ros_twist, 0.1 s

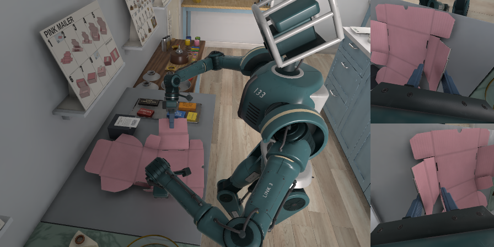R 431 -183 108, -1 41 -91, 0 91 41, 44. L 431 186 107, -1 -41 -91, 0 91 -41, 44. Base. Camera 338 769 869, 2 -78 -62, -100 -3 0

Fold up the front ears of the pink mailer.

right_twist: {linear: {x: -0.033, y: -0.001, z: -0.001}, angular: {x: 0.00, y: 0.00, z: 0.00}}
right_gripper: {position: 0.044}
left_twist: {linear: {x: -0.028, y: -0.001, z: 0.001}, angular: {x: 0.00, y: 0.00, z: 0.00}}
left_gripper: {position: 0.044}
cmd_vel: {linear: {x: 0.000, y: 0.000}, angular: {z: 0.00}}
